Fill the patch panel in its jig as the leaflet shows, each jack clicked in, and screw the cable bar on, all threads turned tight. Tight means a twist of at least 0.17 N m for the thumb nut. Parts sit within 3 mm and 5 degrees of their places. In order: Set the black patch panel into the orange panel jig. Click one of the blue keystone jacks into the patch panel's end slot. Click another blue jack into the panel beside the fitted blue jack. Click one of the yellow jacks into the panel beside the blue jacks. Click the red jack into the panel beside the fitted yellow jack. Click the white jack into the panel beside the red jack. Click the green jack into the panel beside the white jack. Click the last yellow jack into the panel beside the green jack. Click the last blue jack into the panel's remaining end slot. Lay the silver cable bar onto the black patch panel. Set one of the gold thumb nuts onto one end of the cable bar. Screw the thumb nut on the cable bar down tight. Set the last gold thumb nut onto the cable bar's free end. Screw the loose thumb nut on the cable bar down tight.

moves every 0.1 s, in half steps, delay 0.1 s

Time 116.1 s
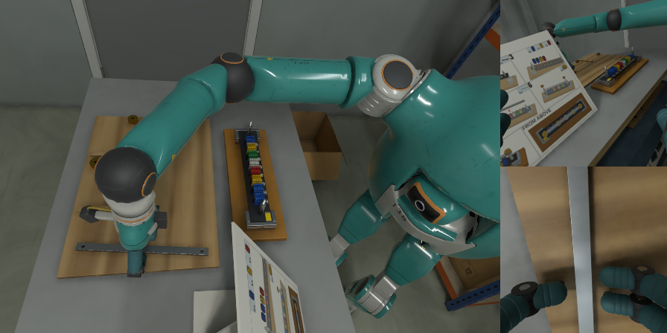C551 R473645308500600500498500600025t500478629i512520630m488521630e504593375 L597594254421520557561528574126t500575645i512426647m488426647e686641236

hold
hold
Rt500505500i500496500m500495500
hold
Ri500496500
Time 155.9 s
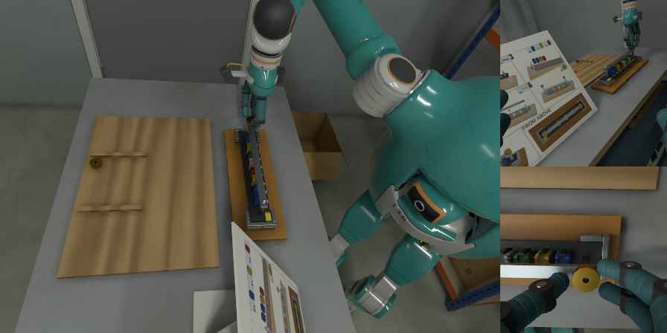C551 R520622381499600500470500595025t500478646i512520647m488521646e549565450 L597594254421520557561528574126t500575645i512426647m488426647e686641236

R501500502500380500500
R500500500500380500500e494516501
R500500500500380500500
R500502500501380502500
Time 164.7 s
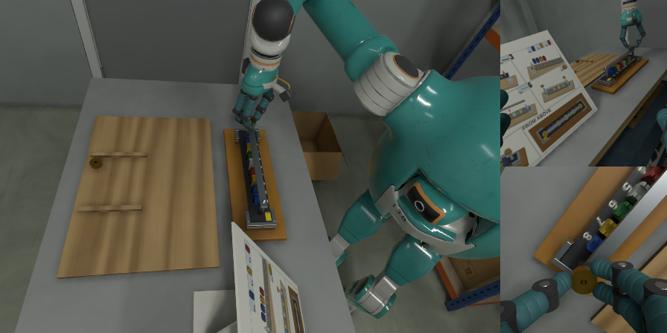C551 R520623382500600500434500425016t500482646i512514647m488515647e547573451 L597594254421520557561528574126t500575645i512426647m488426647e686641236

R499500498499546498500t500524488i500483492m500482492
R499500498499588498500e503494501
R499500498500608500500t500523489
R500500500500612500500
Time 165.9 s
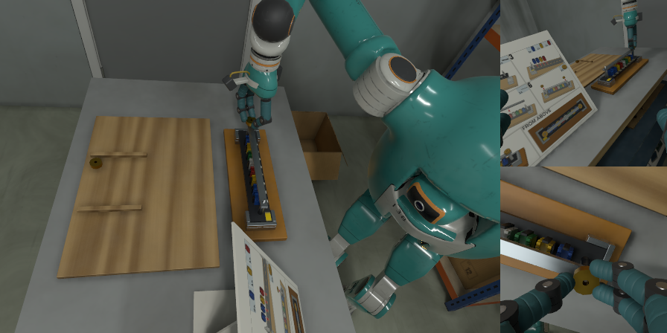C551 R520623381500600500459500591013t500484645i512513646m488515646e549566450 L597594254421520557561528574126t500575645i512426647m488426647e686641236

R500500500500610500500
R498500501500610500500
R498500501500612500500e505486497
R498500501500612500500
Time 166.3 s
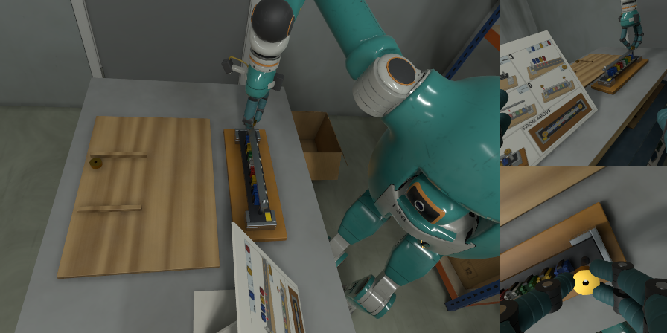C551 R520623381500600500529500596013t500484645i512513646m488515646e550563449 L597594254421520557561528574126t500575645i512426647m488426647e686641236

R498500501498612501500
R500500500500612500500e505488497
R500500500500612500500
R498500501500612500500
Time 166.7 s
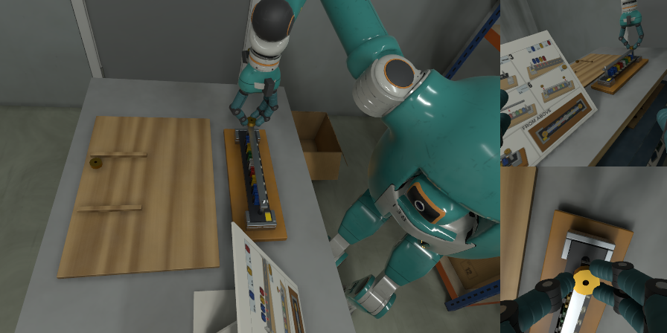C551 R519623381500600500594500534013t500484645i512513646m488515646e551560449 L597594254421520557561528574126t500575645i512426647m488426647e686641236

R500500500500612500500e509482495
R501500497498604501500i500486494m500479491
R499500494498566501500i500490496m500477491
R496500493500526500500
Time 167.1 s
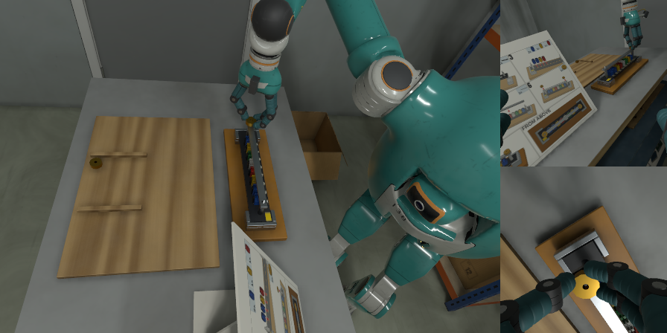C551 R520623382500600501593500464012t500485645i512509645m488518647e554556448 L597594255421520557561528574126t500575645i512426647m488426647e686641236

R496500493i500492496m500476490
hold
R497500495498504501500
R497500495498524501500
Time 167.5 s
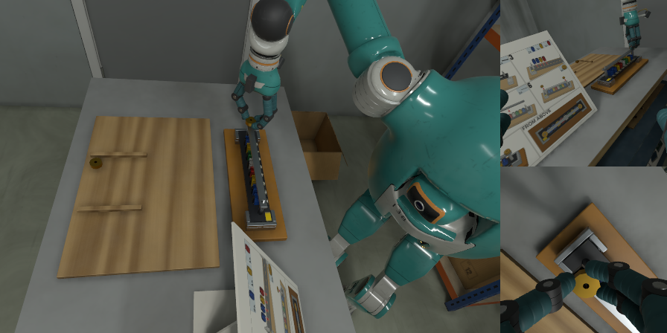C551 R520623382500600501584500446012t500484645i512510645m488518647e554555447 L597594255421520557561528574126t500575645i512426647m488426647e686641235

R499502494498540501500e499498498
R499500494500532500500
R497500495
Ri500493497
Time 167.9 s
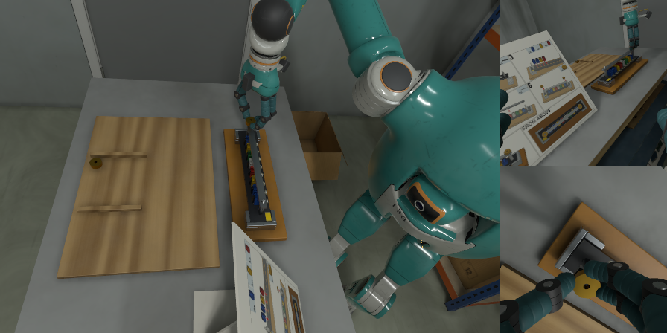C551 R520623382500600501571500430011t500484645i512508644m488517646e554555447 L597594255421520557561528574126t500575645i512426647m488426647e686641236

R497502495498500501500
hold
hold
Rt500517492i500495498m500482493
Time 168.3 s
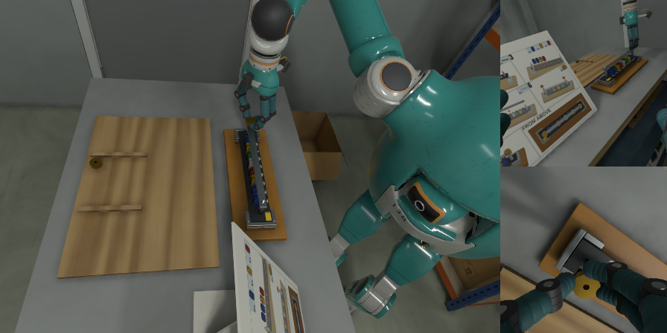C551 R520623382500600501570500429011t500484645i512508644m488517646e554555447 L597594254421520557561528574126t500575645i512426647m488426647e686641236

Rt500506498i500498499m500494498
Rt500499500i500501500m500501500
Rt500498500i500502500m500502500
Rt500497499i500504500m500503500
Ri500505500m500504500
Rt500498500
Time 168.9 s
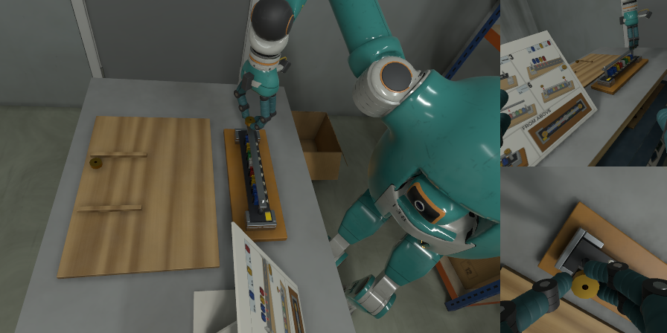C551 R520623382500600500570500429015t500482645i512508644m488518646e554555447 L597594254421520557561528574126t500575645i512426647m488426647e686641236

R498500497i500503500m500504500
R498500497500492500500i500502501m500504501
R497498495500464500500i500502501m500502501
R495498496498436501500t500501500m500499501
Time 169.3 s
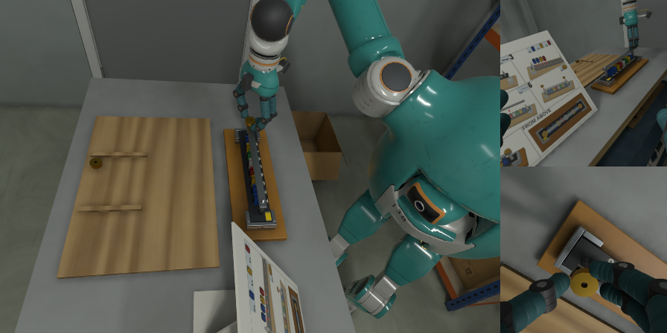C551 R519623382500600500571500429021t500479645i512513644m488522646e554555447 L597594254421520557561528574126t500575645i512426647m488426647e686641236

R495498496498422501500m500498500e491516505
R497500499501420502500m500497500
R499502498501418502500i500498499
R499502498500424500500t500503500i500502501m500496500e490514503
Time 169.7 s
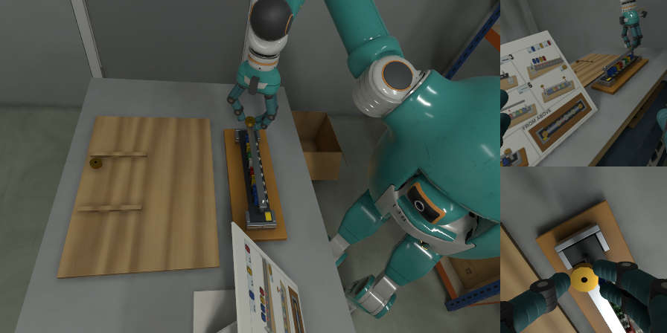C551 R519623381500600500597500476022t500480645i512516646m488521647e552558448 L597594254421520557561528574126t500575645i512426647m488426647e686641236

R500502500500452500500t500504500m500495500
Rt500504500i500502501m500495500
Rt500504500m500495500
Rt500504500m500499500
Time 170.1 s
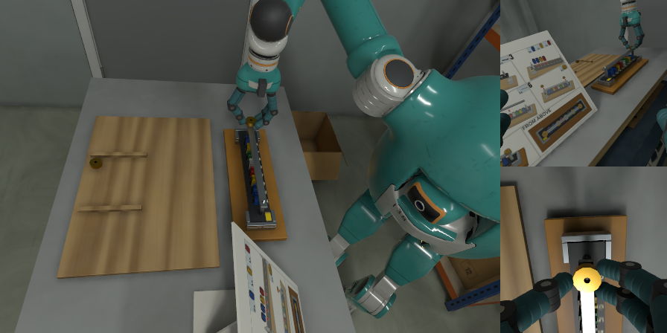C551 R519623381500600500599500513019t500483645i512520647m488518647e551559448 L597594254421520557561528574126t500575645i512426647m488426647e686641236

Rt500501500i500498499m500498499
Rt500508497i500491498m500492497
Rt500516492i500485495m500485494
R500500500500504500500t500522489i500480493m500481492
R498500501500524500500i500482493
R498500501500548500500i500481493m500482493
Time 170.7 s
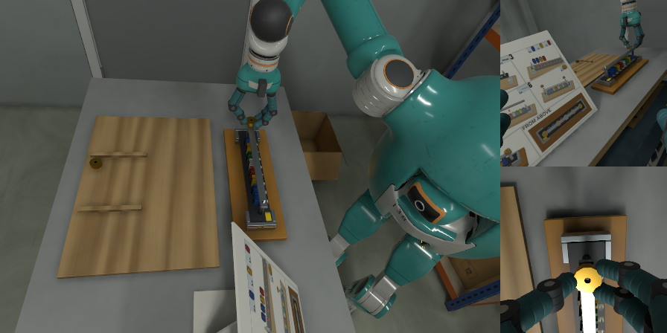C551 R519623381500600500599500512014t500486645i512519647m488515646e551559448 L597594254421520557561528574126t500575645i512426647m488426647e686641236

R498500501500560500500
R498500501500558500500e503496498
R501500502500536500500i500480492m500488495
R501500502500514500500m500490496
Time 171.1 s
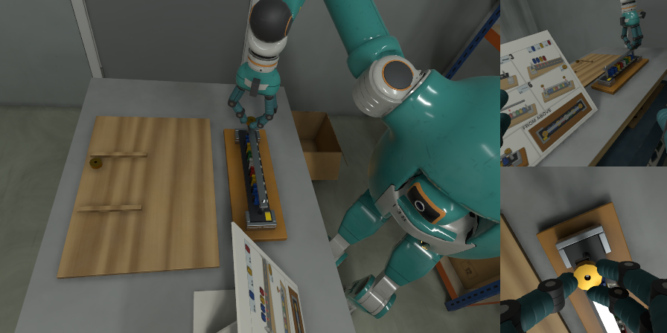C551 R519623381500600500596500474011t500486645i512519647m488510645e552557448 L597594254421520557561528574126t500575645i512426647m488426647e686641236

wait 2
Rt500516492i500484494m500493497
Rt500505498i500495498m500498499
Rt500499500i500501500m500501500
Rt500498500i500502500m500502500
Rt500497500i500503500m500503500
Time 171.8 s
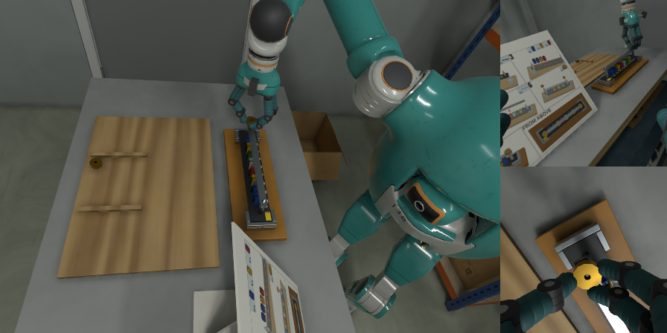C551 R519623381500600500595500468013t500485645i512520647m488511645e552558448 L597594254421520557561528574126t500575645i512426647m488426647e686641235

Rt500496500i500504500m500504500
Rt500491500i500507500m500512501
Ri500505500m500514501
Ri500500499
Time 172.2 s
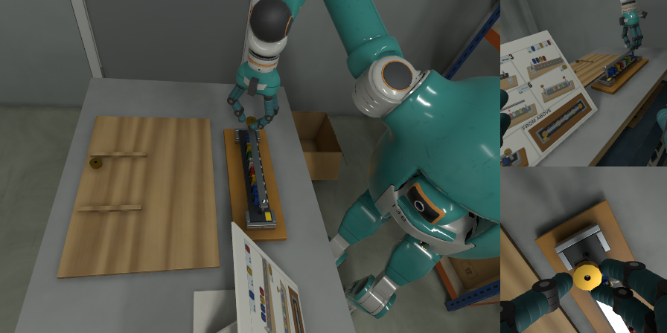C551 R519623381500600500595500468020t500482645i512523647m488514645e552558448 L597594254421520557561528574126t500575645i512426647m488426647e686641235

R500500500m500504500
hold
Ri500499500
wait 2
R500498500
R500492500t500499500i500501500
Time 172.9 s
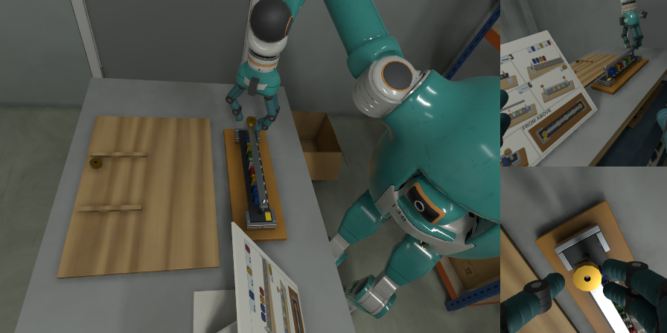C551 R519623381500600500595500468033t500475645i512525646m488525646e552558448 L597594254421520557561528574126t500575645i512426647m488426647e686641235

R500482500
R500474500
R496472500
R488476495
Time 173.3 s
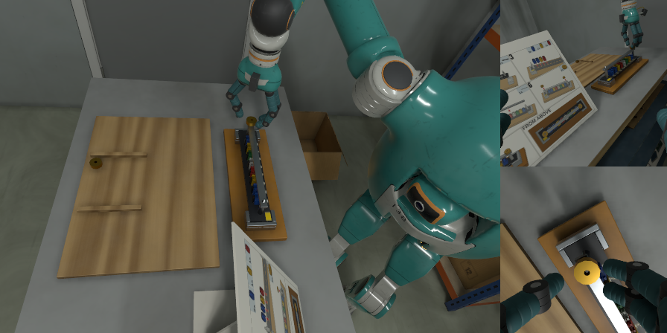C551 R519620381500600500595500468034t500474645i512525646m488525646e553557448 L597594254421520557561528574126t500575645i512426647m488426647e686641235

R465486488502496499500
R439496480502494499500
R414500472500492500500
R396500466500490500500
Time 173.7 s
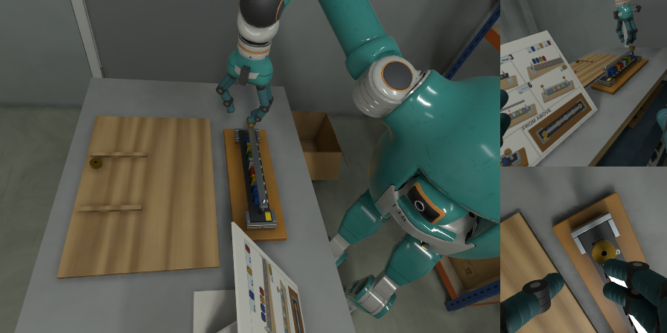C551 R512616379500600500595500470034t500474645i512525646m488525646e546558445 L597594254421520557561528574126t500575645i512426647m488426647e686641235

R388500463501488502500
R385502463501488502500
R384500461501488502500
R384500461501490502500
